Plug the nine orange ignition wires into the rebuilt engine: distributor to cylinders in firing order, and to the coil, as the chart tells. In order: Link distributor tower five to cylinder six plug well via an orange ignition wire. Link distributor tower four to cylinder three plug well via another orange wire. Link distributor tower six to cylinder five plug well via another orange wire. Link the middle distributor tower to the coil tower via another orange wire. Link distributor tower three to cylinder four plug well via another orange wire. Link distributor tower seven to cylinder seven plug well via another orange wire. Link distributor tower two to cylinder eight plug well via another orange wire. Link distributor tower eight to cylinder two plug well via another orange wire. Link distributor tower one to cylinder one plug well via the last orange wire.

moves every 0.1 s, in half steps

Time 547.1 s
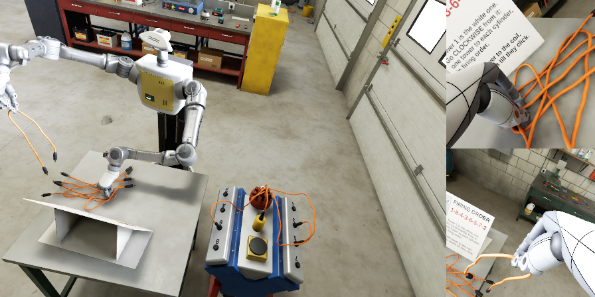C542 R303687480524597496487500401000t517543634i518553635m507548567r489547560e290666591 L384799469500600500537500593000t517459634i518440636m507453580r489456571e483745502

Rt505537481 Li500505500
Rt505537481 Lt501495500i501506499
Rt505537481 Lt501494499i501507498
Rt505537481 Lt501494499i500503499
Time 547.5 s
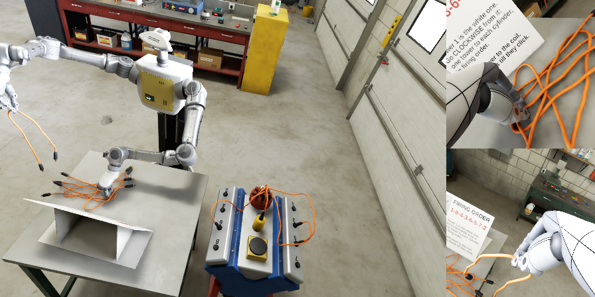C542 R303687480524597496487500401000t517543634i518553635m507548567r489547560e290666591 L384799469500600500537500593000t517458635i518441636m507453580r489456571e483745502

Rt505537481 Lt502485495i503516495m500500499r500500499
Rt505537481 Lt503473488i505529487m500500496r500500497
Rt505537481 Lt505462480i508540478
Rt505537481 Lt505463480m500500496r500500497
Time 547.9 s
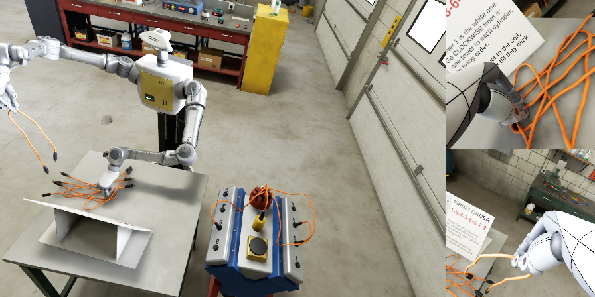C542 R303687480524597496487500401000t517543634i518553635m507548567r489547560e290666591 L384799469500600500537500593000t517456634i518445636m507453577r489456569e483745502

Rt505537481 Lt505464481m500500497r500500497
Rt505537481 Lt504464481m500500497r500500497
Rt505537481 L506494500t505464481m500500497r500499497
Rt505537481 L510488499t505463481m500500497r500499497
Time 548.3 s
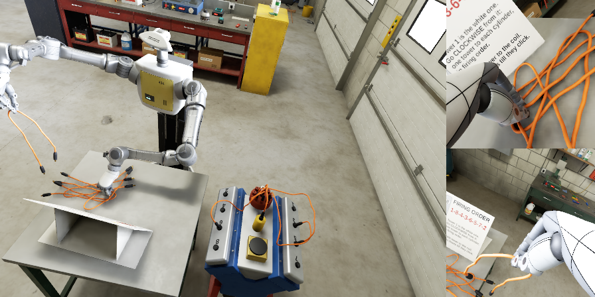C542 R303687480524597496487500401000t517543634i518553635m507548567r489547560e290666591 L384799469500600500537500593000t517456634i518445636m507453573r489455565e483745502

Rt505537481 L515480496t505463481m500500497r500499497
Rt505537481 L521476494t505463481m500500497r500499497e516482492
Rt505537481 L527476493t505464481m500500497r500499497
Rt505537481 L537482492t505464481m500499498
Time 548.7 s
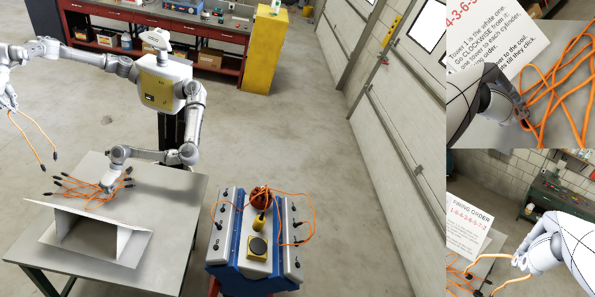C542 R303687480524597496487500401000t517543634i518553635m507548567r489547560e290666591 L388794468500600500537500593000t517456634i518445636m507453569r489454561e487742501

Rt505537481 L546488492t505463481m500499498r500499499
Rt505537481 L551492491t505463481m500499499
Rt505537481 L554494492t505464481
Rt505537481 L556496492t505464481e549488500
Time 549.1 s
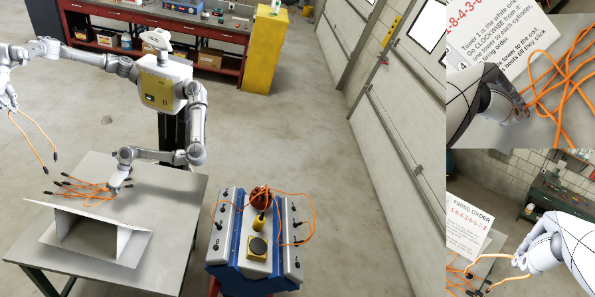C542 R303687480524597496487500401000t517543634i518553635m507548567r489547560e290666591 L398793466500600500537500593000t517456634i518445636m507452568r489453561e496741501

Rt505537481 L558498491t505464481
Rt505537481 L562498490500500500500t505464481
Rt505537481 L563498490t505464481
Rt505537481 L560496493t505464481
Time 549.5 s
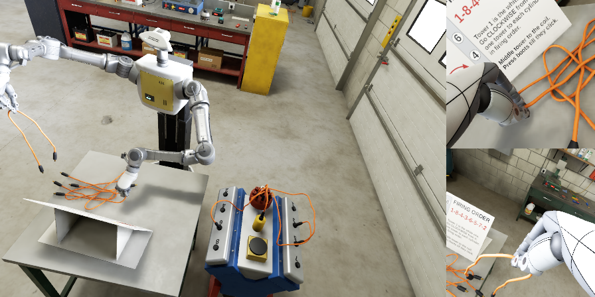C542 R303686480524597496487500401000t517543634i518553635m507548567r489547560e290666591 L410793464500600500537500593000t517456634i518445636m507452568r489453561e507739502

Rt505537481 L556496492t505464481
Rt505537481 L546496494t505464481
Rt505537481 L534498495t505464481
Rt505537481 L522498498t505464481
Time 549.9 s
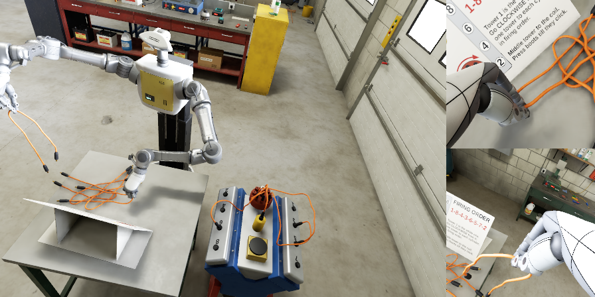C542 R303687480524597496487500401000t517543634i518553635m507548567r489547560e290666591 L419793463500600500537500593000t517456634i518445636m507452568r489453561e516738505

Rt505537481 Lt505464481
Rt505537481 Lt505464481
Rt505537481 Lt505464481
Rt505537481 Lt505464481
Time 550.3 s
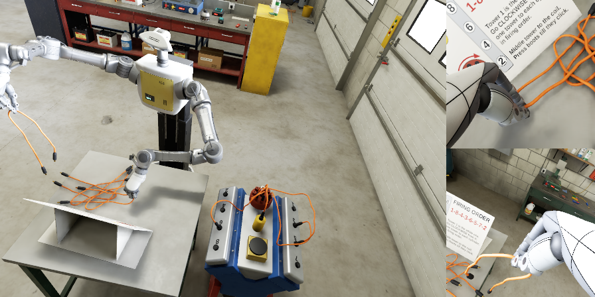C542 R303687480524597496487500401000t517543634i518553635m507548567r489547560e290666591 L419793463500600500537500593000t517456634i518445636m507452568r489453561e517738505

Rt505537481 Lt505464481
Rt505537481 Lt505464481
Rt505537481 Lt505464481
Rt505537481 Lt505464481
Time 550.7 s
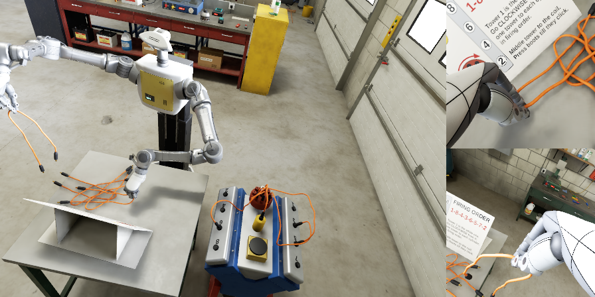C542 R303687480524597496487500401000t517543634i518553635m507548567r489547560e290666591 L419793463500600500537500593000t517456634i518445636m507452568r489453561e517738505

Rt505537481 Lt505464481
Rt505537481 Lt505464481
Rt505537481 Lt505464481
Rt505537481 Lt505464481
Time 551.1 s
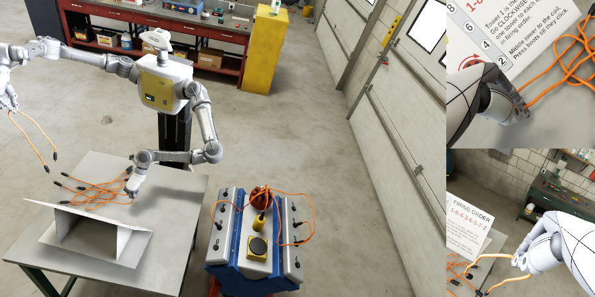C542 R303687480524597496487500401000t517543634i518553635m507548567r489547560e290666591 L419793463500600500537500593000t517456634i518445636m507452568r489453561e517738505

Rt505537481 Lt505464481
Rt505537481 Lt505464481
Rt505537481 Lt505464481
Rt505537481 Lt505464481
